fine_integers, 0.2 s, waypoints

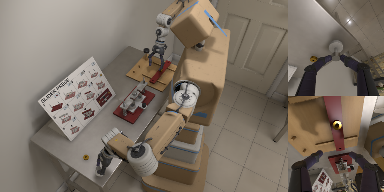R 279 -250 102, 5 37 -93, -89 44 13, 70, tips 0 -44 146, 0 43 147. L 367 499 46, 37 20 -91, -49 87 0, 19, tips 0 18 146, 0 -18 146. Base. Camera 3 922 1200, 19 -62 -76, -96 -29 0
27932,-25005,10188,-14771,24566,4360,7027,0,-4356,14589,0,4331,14664,36734,49925,4584,-6870,26307,1483,1938,0,1821,14562,0,-1777,14640,0,0,0

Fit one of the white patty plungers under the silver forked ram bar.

25708,-29358,9789,-16023,23090,3939,7029,0,-4351,14592,0,4333,14669,36673,49866,4689,-6873,26302,1489,475,0,195,13917,0,772,13478,-2,2,1
